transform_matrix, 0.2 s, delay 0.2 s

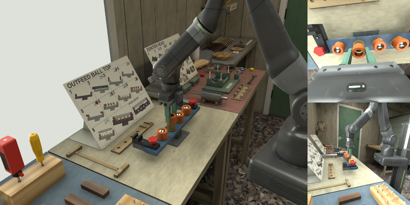R 507 109 119, 0 0 -100, 23 -97 0, 39. Base. Camera -100 785 633, 65 -62 -44, -71 -70 -4
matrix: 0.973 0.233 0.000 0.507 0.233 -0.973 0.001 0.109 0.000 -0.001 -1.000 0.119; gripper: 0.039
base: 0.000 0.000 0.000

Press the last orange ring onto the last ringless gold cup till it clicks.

matrix: 0.973 0.233 0.000 0.507 0.233 -0.973 0.002 0.109 0.001 -0.002 -1.000 0.093; gripper: 0.030
